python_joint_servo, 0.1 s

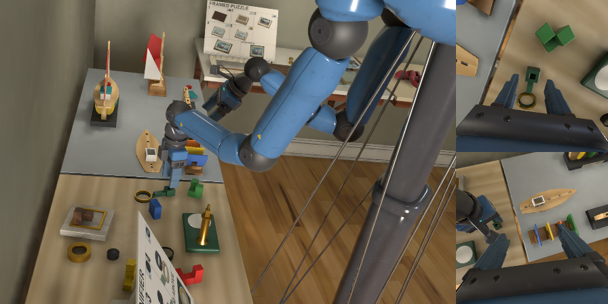R joints -21 0 115 2 -81 163, 514 -43 228, 51 23 -83, 58 -80 14, 94. L joints -13 13 75 0 -88 75, 506 115 60, 0 0 -100, -88 48 0, 50. Torso joints 789. Base. Camera -249 1132 895, 43 -76 -49, -81 -56 17
right.servo_j([-0.364, 0.007, 2.007, 0.033, -1.417, 2.842])
right.gripper.move(0.094)
left.servo_j([-0.233, 0.235, 1.310, -0.001, -1.543, 1.308])
left.gripper.move(0.050)
torso.move(0.789)
base.move(0.000, 0.000, 0.000)

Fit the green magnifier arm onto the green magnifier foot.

left.servo_j([-0.236, 0.245, 1.229, 0.000, -1.470, 1.311])
